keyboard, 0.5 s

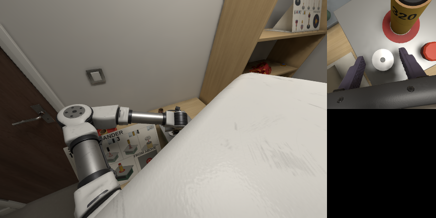R 57 536 428, -5 87 49, 99 -1 12, 63. Base. Camera 705, 0 66 75, 100 0 0

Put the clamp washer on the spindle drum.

> a1 f17
